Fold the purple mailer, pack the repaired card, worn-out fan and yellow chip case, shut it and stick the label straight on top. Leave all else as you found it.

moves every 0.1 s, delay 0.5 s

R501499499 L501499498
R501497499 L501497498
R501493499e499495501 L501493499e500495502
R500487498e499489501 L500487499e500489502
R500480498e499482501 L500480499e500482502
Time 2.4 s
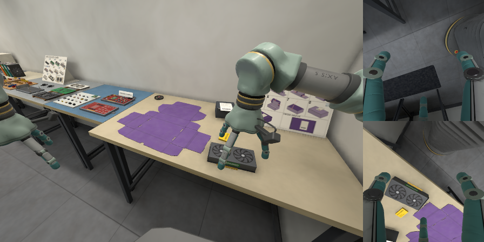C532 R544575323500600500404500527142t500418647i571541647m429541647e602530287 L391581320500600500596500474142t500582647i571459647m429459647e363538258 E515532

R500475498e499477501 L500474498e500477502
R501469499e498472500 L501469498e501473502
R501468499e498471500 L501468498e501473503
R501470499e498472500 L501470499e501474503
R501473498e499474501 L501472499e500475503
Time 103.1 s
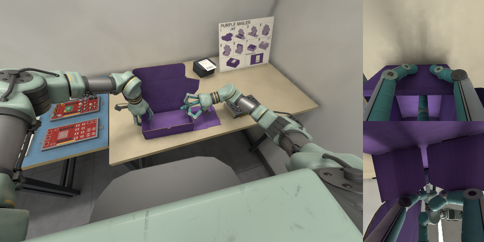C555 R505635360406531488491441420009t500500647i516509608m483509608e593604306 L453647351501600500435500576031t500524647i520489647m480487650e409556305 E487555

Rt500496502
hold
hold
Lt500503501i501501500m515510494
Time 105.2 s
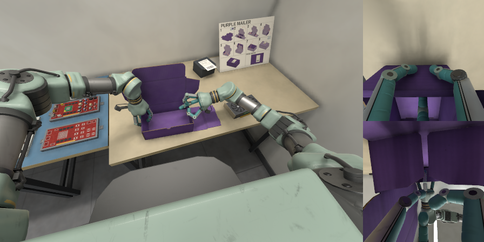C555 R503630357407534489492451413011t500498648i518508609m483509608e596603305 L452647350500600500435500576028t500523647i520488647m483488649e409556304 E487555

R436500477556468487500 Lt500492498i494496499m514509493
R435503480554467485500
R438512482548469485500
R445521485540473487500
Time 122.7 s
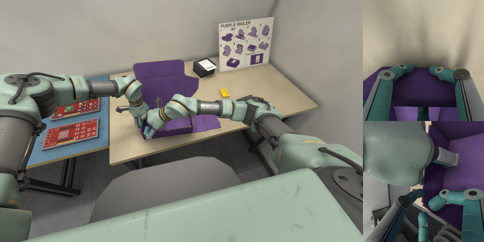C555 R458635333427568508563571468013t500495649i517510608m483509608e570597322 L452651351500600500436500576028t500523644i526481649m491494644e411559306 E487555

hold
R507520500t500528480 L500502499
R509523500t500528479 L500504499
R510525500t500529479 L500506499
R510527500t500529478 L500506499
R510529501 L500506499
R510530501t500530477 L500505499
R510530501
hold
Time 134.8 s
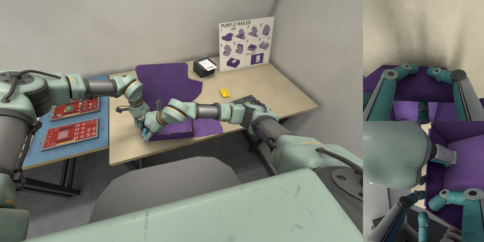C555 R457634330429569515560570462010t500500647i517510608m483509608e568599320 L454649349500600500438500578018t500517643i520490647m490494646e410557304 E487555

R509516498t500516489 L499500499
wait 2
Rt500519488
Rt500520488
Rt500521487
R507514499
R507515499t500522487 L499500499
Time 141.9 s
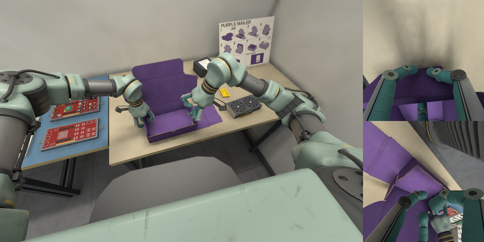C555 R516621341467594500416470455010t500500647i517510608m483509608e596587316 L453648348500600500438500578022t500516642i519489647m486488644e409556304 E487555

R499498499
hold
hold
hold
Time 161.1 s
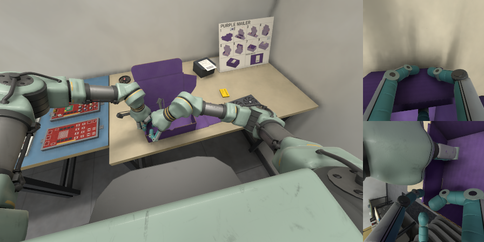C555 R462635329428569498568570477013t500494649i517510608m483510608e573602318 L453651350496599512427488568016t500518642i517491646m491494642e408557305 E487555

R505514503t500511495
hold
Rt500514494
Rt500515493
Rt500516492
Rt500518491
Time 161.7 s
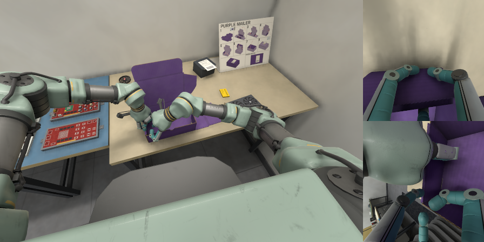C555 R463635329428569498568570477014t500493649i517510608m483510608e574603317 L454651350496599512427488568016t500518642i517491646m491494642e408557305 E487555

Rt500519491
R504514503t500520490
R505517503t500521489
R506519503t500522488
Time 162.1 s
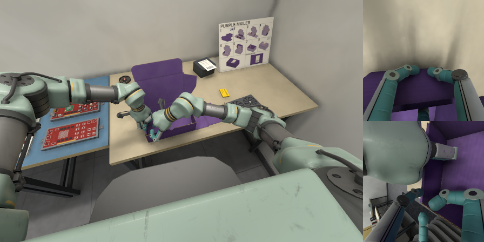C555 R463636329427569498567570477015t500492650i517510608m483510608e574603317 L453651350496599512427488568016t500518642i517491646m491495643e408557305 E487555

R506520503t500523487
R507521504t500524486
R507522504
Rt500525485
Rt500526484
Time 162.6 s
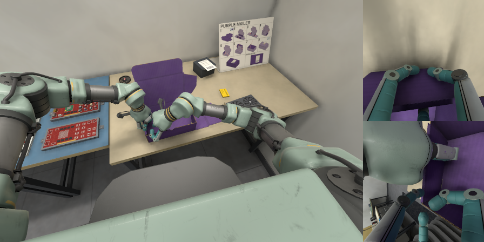C555 R463635329427568498567571478014t500494650i517510608m483510608e574603317 L454651350496599512427489568016t500518642i517491646m491494643e408558305 E487555

Rt500527483 Li500499501
Rt500528482 Li500498502
Rt500529481
Rt500530481 Li499497502
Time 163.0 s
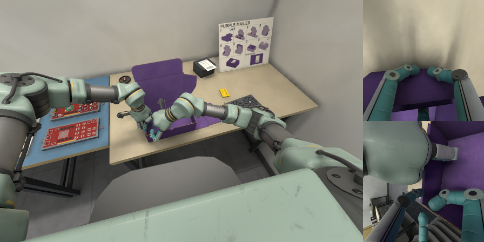C555 R463636330426568498566572478014t500493650i517510608m483510608e575604317 L454651350496599513427488568016t500518642i517491646m491495643e409558306 E487555

Rt500530480 L499505499499500500500i498497501
Rt500531479 Li497497499
R507523504t500531478
R508525504t500532478
R509526504
Rt500531478
R506522503 L499504499
R502514502t500532477 L499503499
R498506501 L499501499
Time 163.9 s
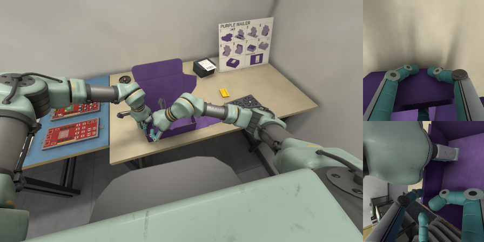C555 R463636330426567498566572479014t500494649i517510608m483510608e575604317 L454651350496599513427489568017t500518642i517490648m491495643e409558306 E487555

R497500500t500531477 L500500499
R498492499t500529477 L500499499
R501485498
R501483496t500520481 Li500503498
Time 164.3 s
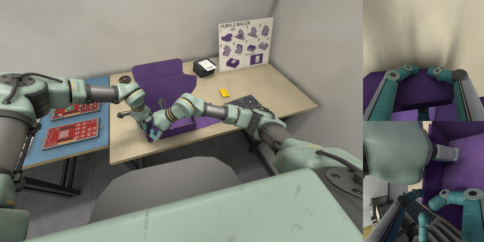C555 R463636330426567498566572479013t500494649i517510608m483510608e575604317 L454651351496599513427489568017t500518642i517490647m491495643e409558306 E487555

R501484497t500513487 Li501503499m515508491
Rt500493508
Rt500482517 Lm514506492
Rt500481517 Lt500496498i497499500m512506493
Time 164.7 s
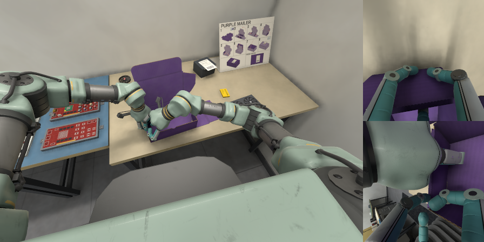C555 R461634329428570498568570477017t500512639i517510608m483510608e573602317 L455651349497599512427490568017t500516642i516488647m489493643e409557304 E487555

Rt500487510 Li495498500
Rt500488507
hold
R500499498t500494503
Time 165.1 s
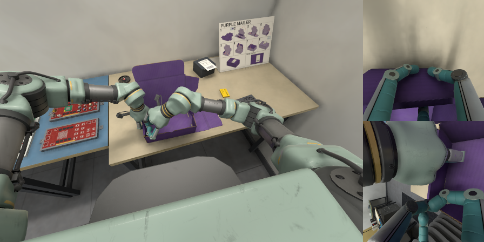C555 R461630328429571498569568476025t500523630i517510608m483510608e571599319 L454651349496599512427489568017t500518643i519491646m491494642e408557303 E487555

hold
hold
Lt500512500i509495499m492496499
Lt500515500i508496498
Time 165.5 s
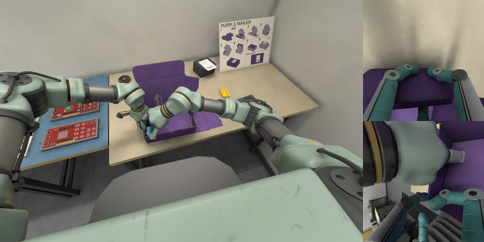C555 R461630328429571498569568476012t500504645i517510608m483510608e571599319 L454651348496599512427489568016t500518643i518491647m491494643e408557303 E487555

Lt500515499i508495498m492495499
Lt500505500i509494500m493495498
Lt500496501i504497502m493495498
Lt500493501i502499502m493495497
Li499501501m492495498
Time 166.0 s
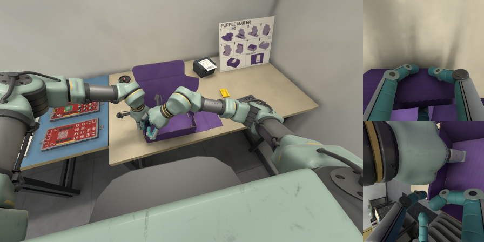C555 R461630328429571498569568476010t500500646i517510608m483510608e571599319 L454651348496599511427489568023t500523643i521490646m489493642e408557303 E487555

Lt500497500m489494500
Lt500497500m490495503
Lt500496500m496499504
Lt500495499m506505503
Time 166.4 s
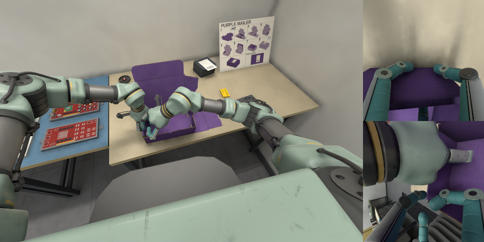C555 R461630328429571498569568476010t500500646i517510608m483510608e571599319 L454651348496599512427489568042t500530643i529484647m480487640e408557303 E487555

Lm507505503
Lm507505502
Lt500499499m510507500
Lt500501498m513508496
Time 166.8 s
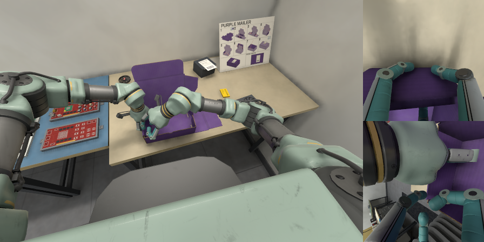C555 R461630328429571498569568476010t500500646i517510608m483510608e572599319 L454651348496599512427489568047t500526643i528485647m468481640e408557303 E487555

Lt500502498m512508494
Lm507504495
R501498499500501500500
R513487501494506498500
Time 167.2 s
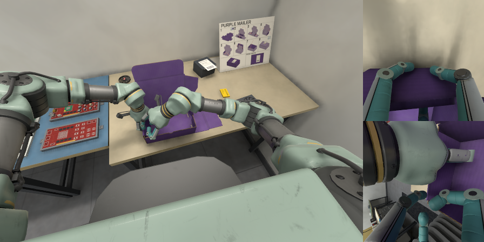C555 R461630328429571498569568476010t500500646i517510608m483510608e571599319 L454651348496599512427489568042t500524643i528485647m473484644e408557303 E487555

R530474503487513496500
R543471508477525493500
R548479511468535490500
R548489513463543487500
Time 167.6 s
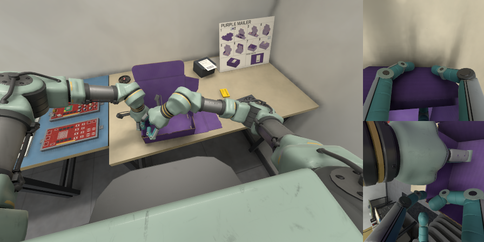C555 R461630328429571498569568476010t500500646i517510608m483510608e572599319 L454651348496599511427489568039t500527642i529487647m478488642e408557303 E487555

R546495515461546486500
R545497516463549486500
R544499516464550486500
R543500517466552486500 Lt500498502m496497500
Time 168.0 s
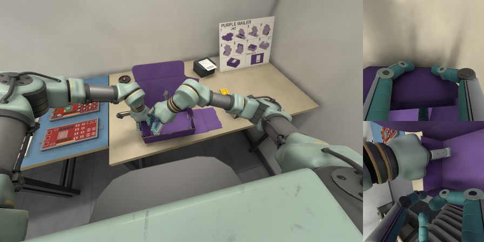C555 R471623329432574499566559453010t500500646i517510608m483510608e577596319 L454651348496599511427489568040t500527642i529486647m478488642e408557303 E487555

R543501518468552485500 Lt500496503i497498500m494495499
R542501519470554485500 Lt500495504i496497501m493494499
R542502519472554485500 Lt500495502i496498501m495496498
R542503520474556485500 Lt500497500m499500499
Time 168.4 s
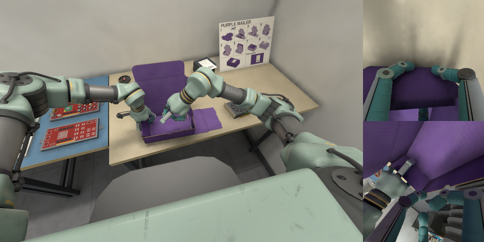C555 R487621335443582497533520408010t500500646i517510608m483510608e584593318 L454651348496599511427489568040t500527642i529487647m478487642e408557303 E487555

R542504520476556485500 Lt500500497i498501500m505504500
R542504520478557485500
R541504519480557485500e504496500
R531502514486543488500e501498500
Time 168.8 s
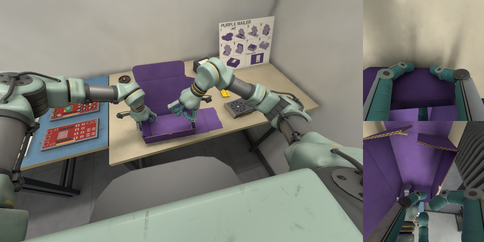C555 R501622341455589496474483405010t500500646i517510608m483510608e589591318 L454651348496599512427489568042t500523645i527484648m472482641e408557303 E487555

R517501508492525493500e498499501
hold
R500499499
hold
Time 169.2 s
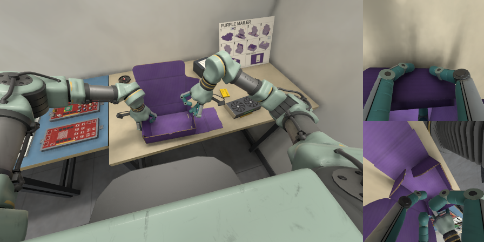C555 R516624348468595495420470448010t500500646i517510608m483510608e593589317 L454651348496599512427489568040t500523643i526485648m473483641e408557303 E487555

hold
hold
hold
Rt500492504i502501508m498501508
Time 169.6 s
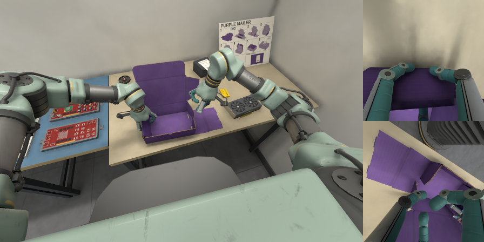C555 R522625351474596494406473478010t500500646i517510608m483510608e593589316 L454651348496599511427489568040t500523643i526485648m474484641e408557303 E487555

Rt500467508i513507527m487507527
Rt500439506i536520538m464521538
Rt500433498i549528529m450529529
Rt500453494i538522513m461522513
Rt500473492i521512501m478512500
Ri509506498m491505498
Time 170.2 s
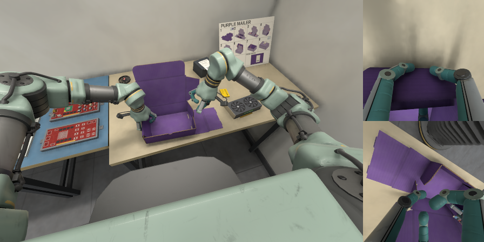C555 R522625351474596494406474478014t500496649i518510613m483510613e593588316 L454651348496599511427489568040t500523643i526485648m474484641e408557303 E487555

hold
Rt500502499i498499499m502499499
Rt500508502i490494503m509495503
Rt500511503i488493503m511494503
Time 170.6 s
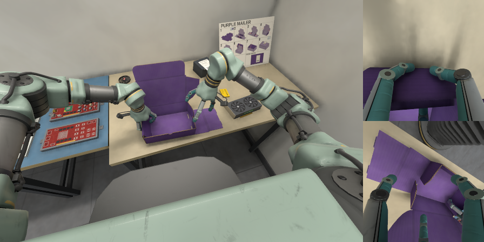C555 R522625351474596494406474478133t500426650i564537648m435537648e593588316 L454651348496599511427489568040t500523643i526485648m474484641e408557303 E487555

Rt500511502i488493502m512493502
Rt500508501i491495501m509495501
Rt500506500i492496500m507496500
Rt500507500i493496499m507496499
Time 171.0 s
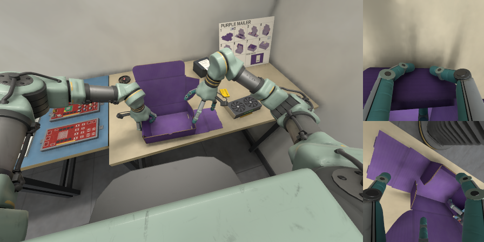C555 R522625351474596494406474478142t500420647i568539647m432539647e593588316 L454651348496599511427489568040t500523643i526485648m474484641e408557303 E487555

Rt500507500i494496499m507496499
Rt500508500i494496499m507496499
Rt500508498i494496498m507496498
Rt500508498i494497498m506497498
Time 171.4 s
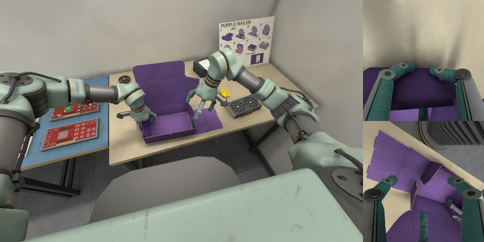C555 R522625351474596494406474478114t500433649i554531649m444532649e593588316 L454651348496599511427489568040t500523643i526485648m474484641e408557303 E487555

Rt500508498
hold
hold
hold
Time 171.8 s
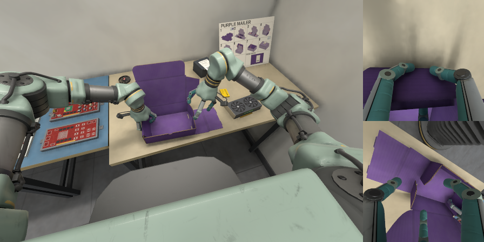C555 R522625351474596494406474478095t500442649i547527648m452527648e593588316 L454651348496599511427489568040t500523643i526485648m474484641e408557303 E487555

R501507503500506499500
R502516507500511499500
R502524509500512500500
R501526507500508500500e499510495
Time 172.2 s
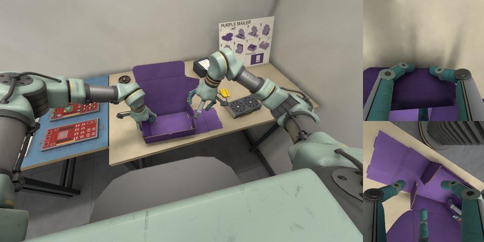C555 R522625351474596494406474478082t500451647i542524646m457525647e593588316 L454651348496599511427489568040t500523643i526485648m474484641e408557303 E487555

R500522504e500506497
R499516501
R498510499
R496506498500499500500
R494506498500496500500i501500501m500499501
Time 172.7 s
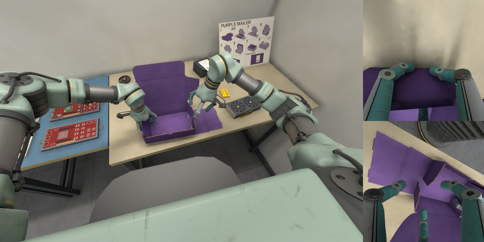C555 R523630353474597496404474486082t500451647i542524646m457525647e593591315 L454651348496599512427489568040t500523643i526485648m474484641e408557303 E487555

R493507498500493500500i503499501m499498501
R492507499500492499500i504498502m497496502
R492507498499492499500i506497501m496495502
Ri509496501m494494502
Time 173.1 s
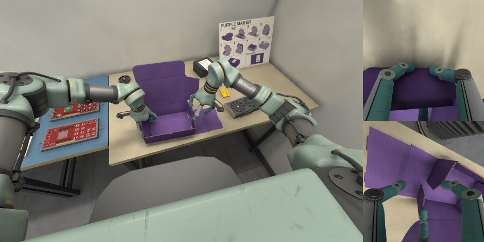C555 R523636354474597497404474489081t500451647i541525646m458525646e593593314 L454651348496599512427489568040t500523643i526485648m474484641e408557303 E487555

Ri510496501m494493502
hold
hold
hold
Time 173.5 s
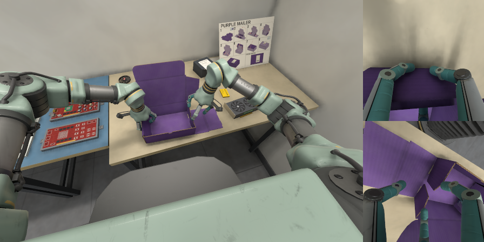C555 R521636355473596497405473483080t500451647i540525646m460526646e592593315 L454651349496599512427489568039t500523643i526485648m474484641e408557304 E487555

hold
R501508497499500497500
Ri480494498m518493498
Ri479495498m520493498
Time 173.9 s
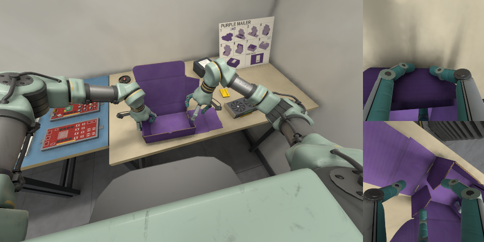C555 R519636355472596495406472479085t500451647i546523647m455524648e591592316 L454651349496599512427489568039t500523643i526485648m474485641e408557304 E487555

Ri483496498m517493498
Ri497498500m501499500
Ri493496500m506498499
Rm505498499
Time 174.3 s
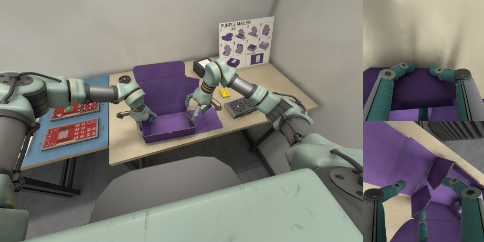C555 R519636355472596496406472479087t500451647i548523648m454524648e591593316 L454651349496599512427489568039t500523643i526485648m474485641e408557304 E487555

hold
hold
hold
hold
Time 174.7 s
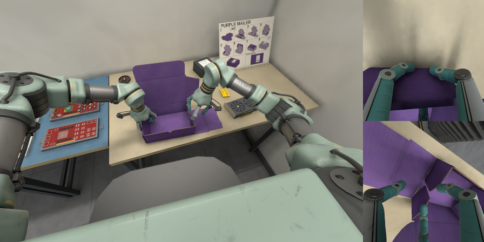C555 R520637354474596494406473479065t500451647i532521645m471517646e591592316 L454651349496599512427489568039t500523643i526485648m474485641e408557304 E487555

Ri503500501
Ri504500501m499500500
Ri503499501
hold
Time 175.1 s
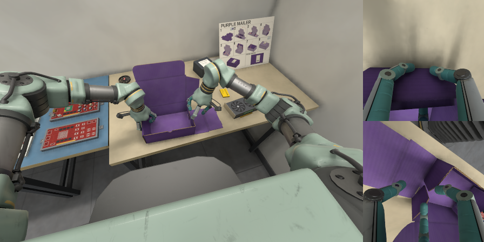C555 R520637354474596494406474479057t500451647i526519645m475516645e590592316 L454651348496599512427489568039t500523643i526485648m474485641e408557304 E487555

R500500498t500505500i515505502m485507502
R502494499500501500500t500501500i523508502m478511502
R504488499500502500500i526509502m478511501
R505485499i524507501m485508500
R504486498i518505500m491505499
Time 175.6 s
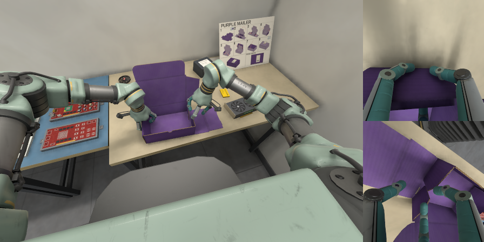C555 R520638354474597495406474479056t500451647i524518645m476515645e590593316 L454651348496599512427489568039t500523643i526485648m474485641e408557303 E487555

R502489499i504501500m501500500
Ri493498500m505497500
Ri490497500m507497500
Ri492497500
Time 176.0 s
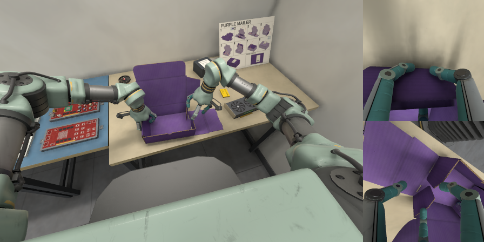C555 R520636354474596495406474481082t500453647i541525647m456525647e591592316 L454651348496599512427489568039t500523643i526485648m475484641e408557303 E487555

hold
Ri498499500
hold
hold
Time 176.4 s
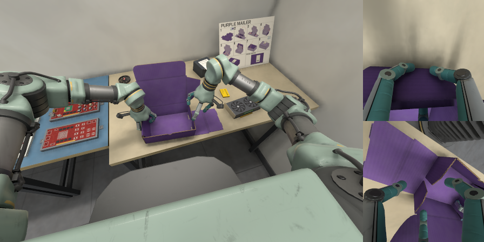C555 R521633354474596495405474481087t500452647i548527647m455526647e592590316 L454651348496599512427489568039t500523643i526485648m475484641e408557303 E487555

hold
R500501497500501500500
R501503495
R502506493500502499500
R502506494500502499500
R501506495
R500506497
R499506498
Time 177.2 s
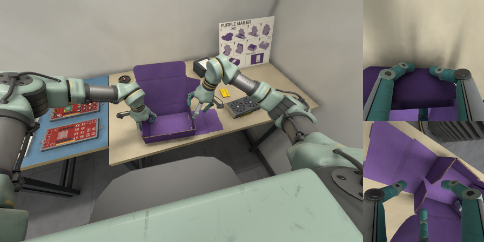C555 R521633354474596495405474481081t500452647i542524647m458525646e592590316 L454651348496599512427489568039t500523643i526485648m475484641e408557303 E487555

R499506498
Rm500499501
Rm499498501
R499505498m499497501
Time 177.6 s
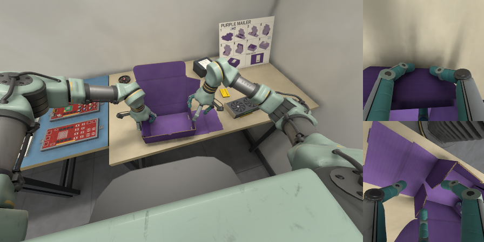C555 R522635353475597495405474483081t500452647i542524647m458525646e593592315 L454651348496599512427489568039t500523643i526485648m475484641e408557303 E487555

Ri502499501
Rm499496501
Ri502498501
Rt500505500i497496501m503495501
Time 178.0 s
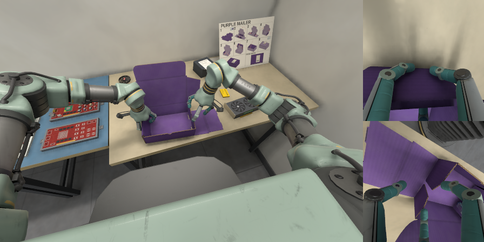C555 R522636353474596496405474483081t500452647i541525646m459526646e593592315 L454651348496599512427489568039t500523643i526486648m474485641e408557304 E487555

R499506497i496496500
R498506497t500505500m503496501
R497506497t500505500i496497500m503496501
R497506498t500505499i497497500m503496500
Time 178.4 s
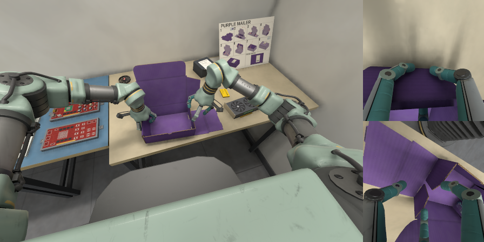C555 R521636353474596496405473483080t500452647i541525646m459526646e593592315 L454651349496599512427489568039t500523643i526486648m474485641e408557304 E487555

R497505498t500502499i500499500m500498500
R497505498t500506499i494495499m506494499
Rt500511498i487492497m512491498
Rt500514497i483490496m515489496
